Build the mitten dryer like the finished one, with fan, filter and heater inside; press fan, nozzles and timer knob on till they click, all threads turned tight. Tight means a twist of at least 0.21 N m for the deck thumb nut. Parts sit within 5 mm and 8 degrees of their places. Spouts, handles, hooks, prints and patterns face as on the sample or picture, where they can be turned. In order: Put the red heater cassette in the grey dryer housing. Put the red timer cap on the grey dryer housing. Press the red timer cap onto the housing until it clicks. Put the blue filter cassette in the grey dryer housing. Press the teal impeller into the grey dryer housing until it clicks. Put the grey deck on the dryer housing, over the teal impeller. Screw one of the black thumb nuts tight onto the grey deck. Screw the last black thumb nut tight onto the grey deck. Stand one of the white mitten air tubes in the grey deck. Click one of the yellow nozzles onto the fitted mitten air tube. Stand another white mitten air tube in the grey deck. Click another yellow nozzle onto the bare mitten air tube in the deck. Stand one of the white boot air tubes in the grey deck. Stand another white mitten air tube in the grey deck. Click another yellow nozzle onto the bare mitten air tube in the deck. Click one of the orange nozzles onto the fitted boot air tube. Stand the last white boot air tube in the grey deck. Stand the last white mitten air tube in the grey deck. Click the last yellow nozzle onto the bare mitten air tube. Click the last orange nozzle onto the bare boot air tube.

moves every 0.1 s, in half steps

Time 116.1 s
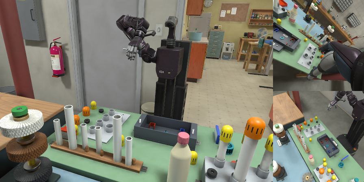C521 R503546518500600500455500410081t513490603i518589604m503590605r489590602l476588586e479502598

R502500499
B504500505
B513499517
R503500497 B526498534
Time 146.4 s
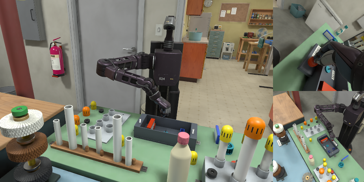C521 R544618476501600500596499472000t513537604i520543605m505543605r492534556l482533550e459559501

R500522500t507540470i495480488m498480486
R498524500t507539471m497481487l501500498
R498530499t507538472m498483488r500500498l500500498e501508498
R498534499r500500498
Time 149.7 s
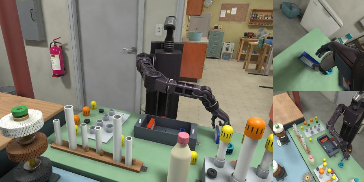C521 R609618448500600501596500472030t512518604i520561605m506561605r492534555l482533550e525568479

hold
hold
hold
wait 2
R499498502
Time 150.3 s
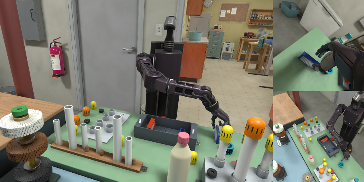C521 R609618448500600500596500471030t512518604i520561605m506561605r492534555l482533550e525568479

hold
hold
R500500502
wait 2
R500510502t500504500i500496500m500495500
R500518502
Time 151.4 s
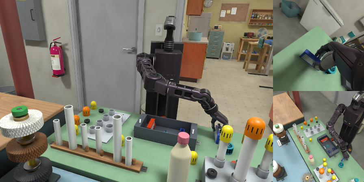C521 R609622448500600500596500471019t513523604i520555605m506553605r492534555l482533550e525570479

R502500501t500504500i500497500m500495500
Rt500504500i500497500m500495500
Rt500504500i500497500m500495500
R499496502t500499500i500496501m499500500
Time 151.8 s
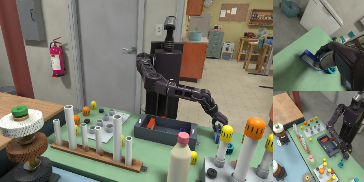C521 R609622448500600500596500471012t513526605i520552605m506549606r492534555l482533550e526570479

R492478502500500498500
R482456501499500496500i500495500
R463428499500500494500i500493500
R446410499500500492500i500493500
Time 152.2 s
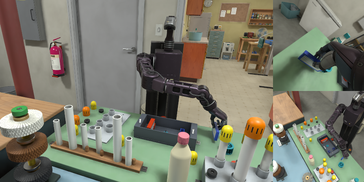C521 R606614448502600500596498471012t512524605i520548606m505550605r492534555l482533550e520567478

R429404497499502490500t501505499i499498499m500498499e413452497
R417410496499502488500t501511497i498497497m500496498r500500499l500500499
R404424495500500485500t502517495i498496497m500494497r500500497l500500498
R393440494502500483500l501500498
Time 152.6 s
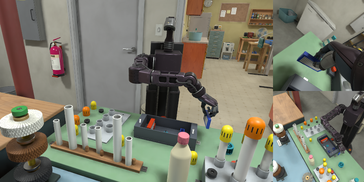C521 R590597447510599499595490470009t512526604i520547606m505549605r492534554l482533549e502560479

R387468494501500481500i499493497m500494498l501500498
R387494495500502484500i499492497r500500498l501500498e394526537
R398520495500500485500r500500498e406536542
R414542495501500487500m500493497r500500498l500500498
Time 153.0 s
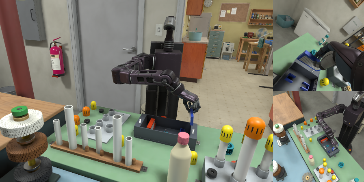C521 R569594445522598499593479470009t513527604i520547606m505549605r492534551l483533546e481564486

R439560497499500490500
R465566499r500500498l500500498
R484566502500500498500
R496558501
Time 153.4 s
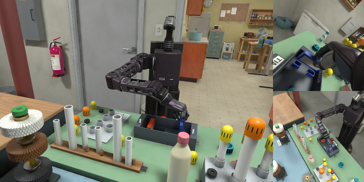C521 R560606445527596499592474470009t513527604i521547606m506549605r492534549l482533544e474574491

R500534502m499493497r500501498l500501499
R502514501
hold
hold
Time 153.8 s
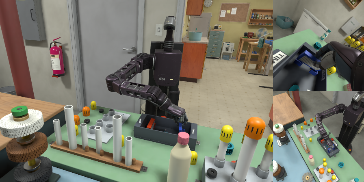C521 R560611445527596499592474470009t513527604i521547606m506548605r492535548l482534543e474577492

hold
hold
hold
R505498503
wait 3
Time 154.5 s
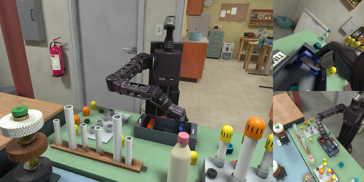C521 R560611445527596499592474470009t513527604i521547606m506548605r492535548l482534543e474577491

R502498501497506495500
R501498504492514492500
R501498504489518488500
R501498506487516489500
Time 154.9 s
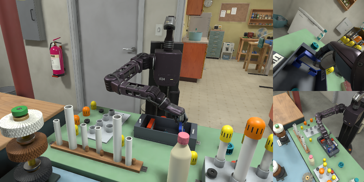C521 R560611445532594491587467463009t513527604i521547606m506548605r492535548l482534543e472577493

R503498503492510492500e486498510
hold
hold
R502500501
hold
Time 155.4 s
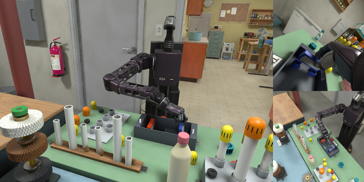C521 R560611445534593488585464462009t513527604i521547606m506548605r492535548l482534543e470577495

hold
Rt503514496r499501499l500501499
R502502501500500502500
R502506501
R502508501499500502500
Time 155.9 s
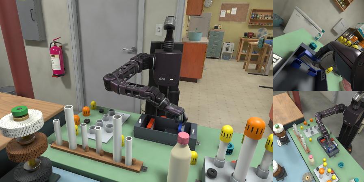C521 R560611445534593488585464462008t514526605i521547606m505548605r491535547l482535543e470577494

R502510501
R502510501
R500508502
R500506500
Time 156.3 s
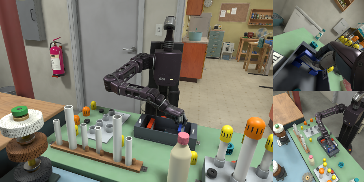C521 R560613445533593487585465462008t514526605i521547606m505548605r491535547l482535543e470578495

R500502500496500501500t500514495r500501500
R502502501492502502500
R501504506491504504500
R500504508491502504500
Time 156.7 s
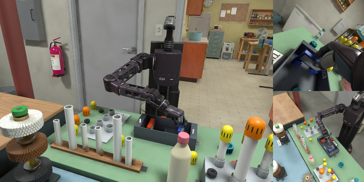C521 R560614445532593483585464462008t513526604i521547606m505548605r491536547l482535543e470579495

R498502509
R502502508498500507500
R507504502503502512500
R512504499504502516500
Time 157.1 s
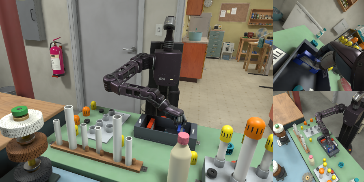C521 R560615446528594481587467462008t513526604i521547606m505548605r491536547l482535543e470578495

R514504497507500519500
R516504498507500519500
R514504499507500519500
R512506499504500516500
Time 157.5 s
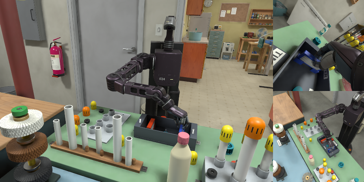C521 R562616445516598486590480461008t513526604i521546605m505548605r491536547l482535543e475575491

R508508500502500510500
R506510500502500508500
R506512500502500508500
R506512500502500508500
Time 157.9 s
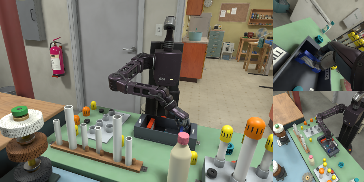C521 R563618445510599487591486461008t513526604i521546605m505548605r491536547l482535543e478575489

R506510500501500506500
R504506501
hold
hold
R502502501t501510497i499495498m499495498
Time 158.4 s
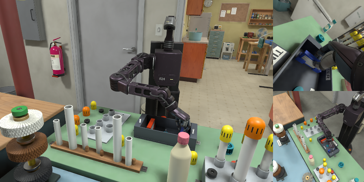C521 R563619445507599488591489461008t513526604i521547605m505548605r491536547l482535543e479575488

R502498501t500503499i500499499m500499499
R502488501t500499500i500501500m500501500
R502480501t500497500i500504500m500504500
R502482501t500496500i500505500m500505500
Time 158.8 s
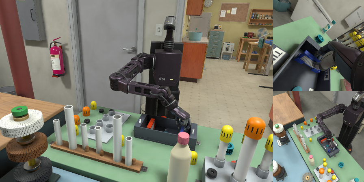C521 R563617444507599488591489461013t513524604i521549605m505550605r491536547l482535543e479574488

R502490501
Rt500499500i500506500m500504500r500500501l500500501
Rt500501500i499504500r500500503l500498504
Rr500499503l500499503
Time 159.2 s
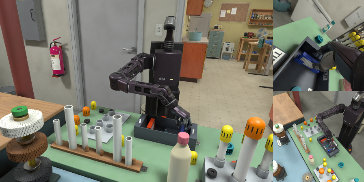C521 R563616444507599488591489461020t513522604i520555605m505555605r491536549l482534545e479573488

R510492499500502502500t500490500i499512500m500512500r500498506l501499505
R523480494502504501500t500478500i500523500m500523500
R547470484502510501500t500473500i500525500m500528500r500500503l501499503
R575464471505518503500i500518500r500500502
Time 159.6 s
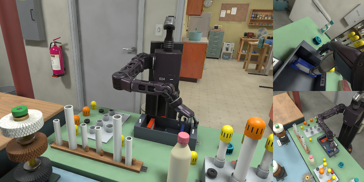C521 R569612442506599490590490457066t513500605i520578606m505579605r491535554l482533549e483572485

R600466462507524504500i500510500l500500501e605470459
R613476457507526504500l500500501e627472462
R615494457507528504500t500499500e632484475
R611512458507528502500e639496486
